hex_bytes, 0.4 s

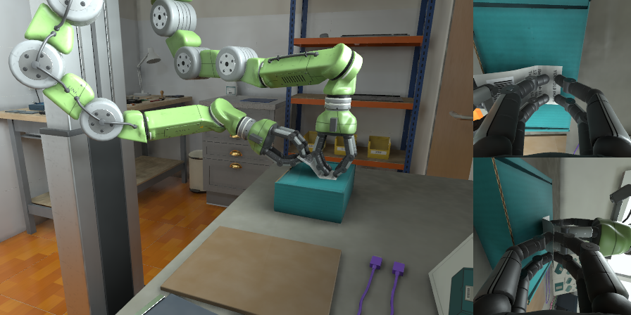R 170 224 837, 85 34 -39, 31 -94 -14, 0, tips 19 -5 146, 18 7 146, -18 6 146, -18 -6 145. L 242 251 803, 1 100 -1, 91 -1 -42, 7, tips 18 11 146, 18 -12 146, -18 -12 147, -18 11 146. Base. Camera 1189, 0 27 96, 100 -1 0

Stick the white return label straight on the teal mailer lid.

800800800800800800FDA80079182580088882E80088983480078D824800800800800800800EC7800800800800800800800800800800811808800800800
